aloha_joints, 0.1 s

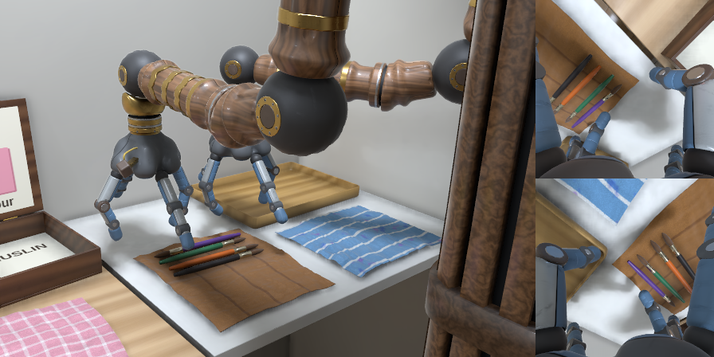R joints -17 8 -13 85 2 -93 -57, 538 6 77, 0 0 -100, 4 100 0, 94, tips 0 -63 179, 144 0 159, 0 50 179, -145 0 159. L joints -61 2 59 93 -2 -94 -91, 547 211 77, 0 0 -100, 4 100 0, 97, tips 0 65 179, 145 0 158, 0 -51 179, -146 0 157. Torso joints 623. Camera -353 691 516, 72 -62 -32, -64 -77 3
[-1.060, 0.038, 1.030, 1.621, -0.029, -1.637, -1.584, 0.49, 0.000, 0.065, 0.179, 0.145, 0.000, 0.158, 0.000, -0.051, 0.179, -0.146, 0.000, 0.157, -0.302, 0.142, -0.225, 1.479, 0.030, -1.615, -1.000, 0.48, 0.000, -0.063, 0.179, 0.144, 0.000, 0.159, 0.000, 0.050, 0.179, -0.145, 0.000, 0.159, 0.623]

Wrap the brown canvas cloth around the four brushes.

[-1.057, 0.051, 1.027, 1.603, -0.041, -1.625, -1.586, 0.38, 0.000, 0.053, 0.179, 0.146, 0.000, 0.158, 0.000, -0.038, 0.179, -0.145, 0.000, 0.157, -0.308, 0.154, -0.229, 1.454, 0.034, -1.600, -0.993, 0.37, 0.000, -0.051, 0.179, 0.146, 0.000, 0.158, 0.000, 0.038, 0.179, -0.146, 0.000, 0.158, 0.623]
